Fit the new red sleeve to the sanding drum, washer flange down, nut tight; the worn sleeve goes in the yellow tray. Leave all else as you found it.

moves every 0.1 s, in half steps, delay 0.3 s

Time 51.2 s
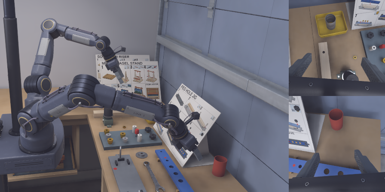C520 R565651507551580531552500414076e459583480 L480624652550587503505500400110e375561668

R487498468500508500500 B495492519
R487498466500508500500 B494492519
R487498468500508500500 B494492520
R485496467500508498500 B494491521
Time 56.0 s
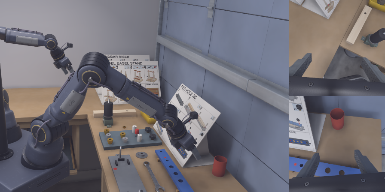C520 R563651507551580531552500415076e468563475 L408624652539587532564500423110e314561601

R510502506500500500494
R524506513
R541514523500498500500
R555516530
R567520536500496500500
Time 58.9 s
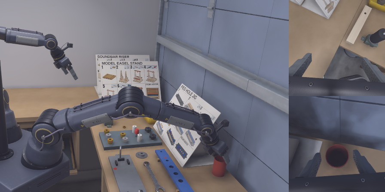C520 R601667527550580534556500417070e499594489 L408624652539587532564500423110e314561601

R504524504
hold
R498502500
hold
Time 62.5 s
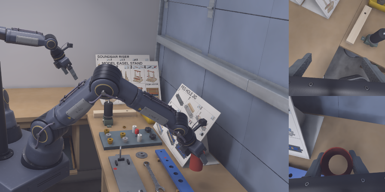C520 R571658509550580534556499417053e478571474 L408624651539587532564500423110e314561601

R431458595500490502500
R434460598500490502500
R434460598500492500500
R433460596500492500500
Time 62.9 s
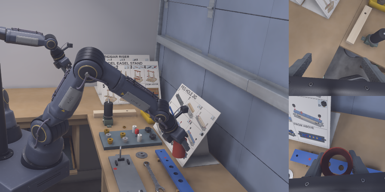C520 R553649520549580536560500420053e464559477 L408624652539587532564500423110e314561601

R434462598500492500500
R434466600500492500500
R433472596502492502500
R434472598502492502500
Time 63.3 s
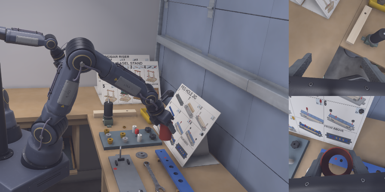C520 R540641541546580538565500424053e456554483 L408624652539587532564500423110e314561601

R432476601500492500500
R434482598500494500500
R432484601502492500500e535512521
R434488598502492500500
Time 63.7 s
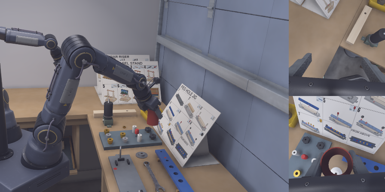C520 R526635562544580541569500428053e454552485 L408624652539587532564500423110e314561601

R434492598500494500500
R430494603500492500500
R432494603502492502500
R432496599502492502500
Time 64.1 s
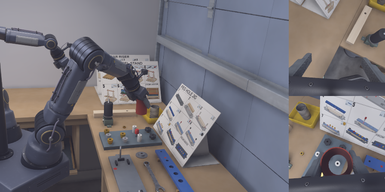C520 R511632584542580544573500431053e460554490 L408624652539587532564500423110e314561601

R430496599500492500500
R429498597500494500500
R429498589502494500500
R433498574e505522572
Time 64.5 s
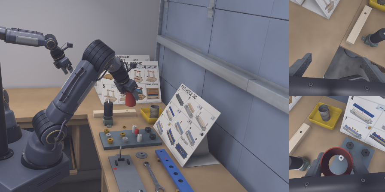C520 R497631606538580546577500436053e468558503 L408624652539587532564500423110e314561601

R432498565e500520568
R438500554500498500500
R451500538
R469500523
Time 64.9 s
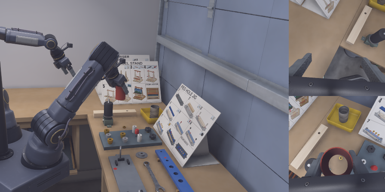C520 R482631624537580547578500438053e470562520 L408624652539587532564500423110e314561601

R484498511
R494498502
hold
hold
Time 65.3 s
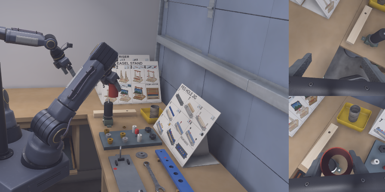C520 R473632632537580547579500439053e469564530 L407624652539587532564500423110e314561601

hold
hold
hold
R500500496
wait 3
R490504506
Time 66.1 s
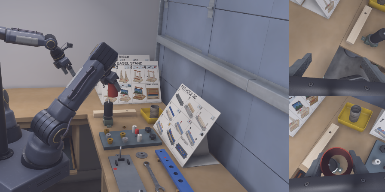C520 R473632632537580547579500439053e468564530 L408624652539587532564500423110e314561601

R481510515
R471518523
R467526525
R479534515
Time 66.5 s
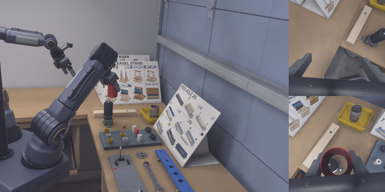C520 R472633633537580548579500439053e468565531 L408624652539587532564500423110e314561601

R490538504
R500532498
R500524496
R500518496
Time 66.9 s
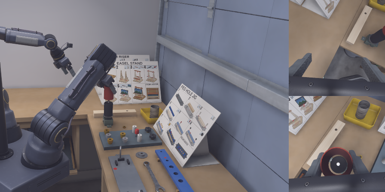C520 R467639638537580547579500439053e466567538 L407624652539587532564500423110e314561601

R500514498
R500512498
R500510498
hold
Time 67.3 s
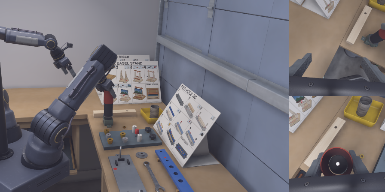C520 R467644638537580547579500439053e467568540 L408624652539587532564500423110e314561601

hold
hold
R500516496
R500534498e507516514
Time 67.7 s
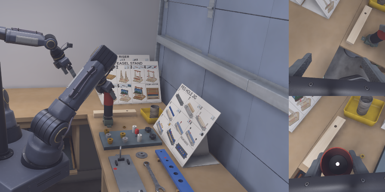C520 R467646638537580547579500439053e467569541 L408624652539587532564500423110e314561601

R500550498e509522522
R500552498e507520522
R500550498e503520522
R500544498e503518520
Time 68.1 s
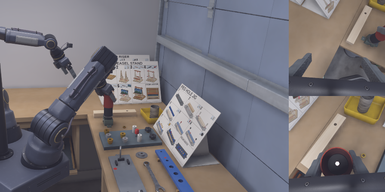C520 R467651638537580547579500439053e467570542 L407624652539587532564500423110e314561601

R498530498e503514516
R500518498
R498510496
hold
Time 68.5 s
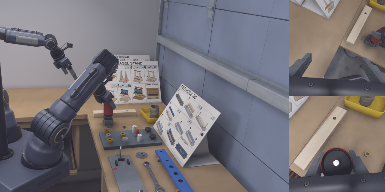C520 R467662638537580547579500439053e468574546 L408624652539587532564500423110e314561601

R500500498
R500500498
R500500498500500500525
hold
hold
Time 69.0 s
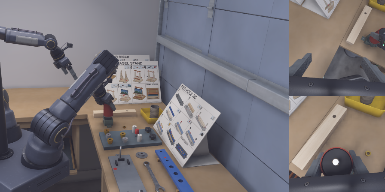C520 R467663638537580547579500439053e468575547 L408624652539587532564500423110e314561601

hold
hold
hold
R500496496
R494482490
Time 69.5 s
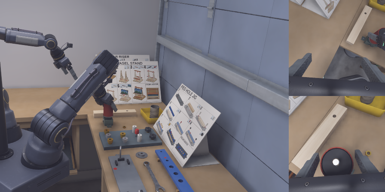C520 R467664638537580547579500439078e468575547 L408624652539587532564500423110e314561601

R487466480
R479444469
R480428457498498502497
R498418442492490504500
R523420429486482509500
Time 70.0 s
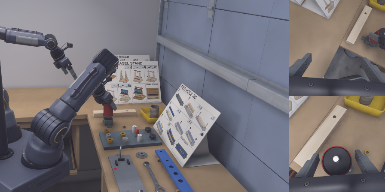C520 R465660636537580547579500439078e468573545 L408624652539587532564500423110e314561601

R547440414480474511500e532478393
R561464406476470511497e532490397
R572488397476470509500e526496403
R570506397476472507497e519500419
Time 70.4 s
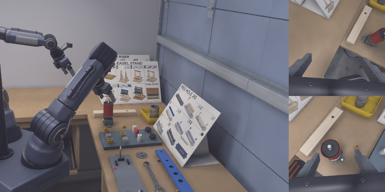C520 R465644625531583546583499444075e468564529 L407624652539587532564500423110e314561601

R572516395474472505500e515504429
R574518391474470505497
R572516395476470505500
R574516393476472505497
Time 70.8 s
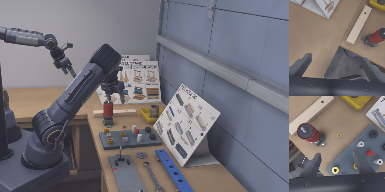C520 R479640604517592536593497463069e474562509 L408624652539587532564500423110e314561601

R572516393474472505500
R574518391474472505497
R572528397476472505500e519518473
R567544406478474503497e527524479
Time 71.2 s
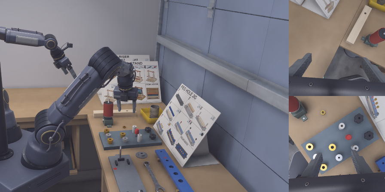C520 R494644582507597522599496485063e474562496 L408624652539587532564500423110e314561601

R549568426482480503500e536532491
R532588449488488502497
R515598473494494500500
R504592490498498498497
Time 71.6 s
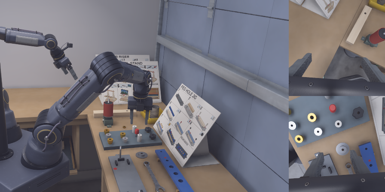C520 R510651561501600506600499506057e478566490 L408624652539587532564500423110e314561601

R498570498
R498546500500500498497
R500520500
R498506498500500500500
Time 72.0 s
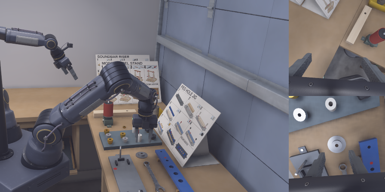C520 R514670554499600500599500512051e486573491 L408624652539587532564500423110e314561601

hold
hold
hold
hold
R498498500
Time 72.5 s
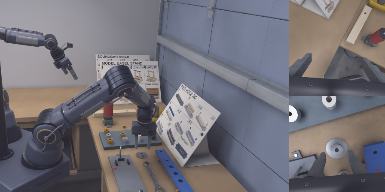C520 R514677554500600500599500512048e488576493 L408624652539587532564500423110e314561601

hold
R498498500
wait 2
R498510500500500500496
R498524498
R498530498
R498528498
R498524498
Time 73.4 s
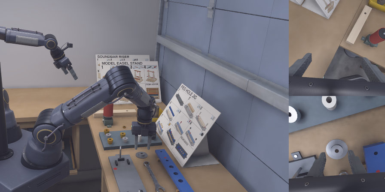C520 R514679554500600500599500512048e489577493 L408624652539587532564500423110e314561601

R498518498e512516500
R498508500
hold
hold
